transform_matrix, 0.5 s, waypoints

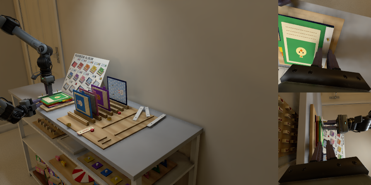R 289 -13 53, 87 49 -3, -5 15 99, 15. L 405 100 50, 0 -1 -100, 0 100 -1, 19. Base. Camera -179 -1315 555, 67 66 -34, 70 -72 -1
right matrix: -0.488 -0.047 0.871 0.289 0.859 0.148 0.490 -0.013 -0.152 0.988 -0.032 0.053; gripper: 0.015
left matrix: -1.000 -0.001 0.002 0.405 -0.001 1.000 -0.011 0.100 -0.002 -0.011 -1.000 0.050; gripper: 0.019
base: 0.000 0.000 0.000

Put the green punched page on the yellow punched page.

right matrix: -0.502 -0.060 0.863 0.289 0.846 0.172 0.504 -0.016 -0.179 0.983 -0.036 0.060
left matrix: -1.000 -0.001 0.002 0.404 -0.001 1.000 -0.011 0.099 -0.002 -0.011 -1.000 0.048; gripper: 0.033
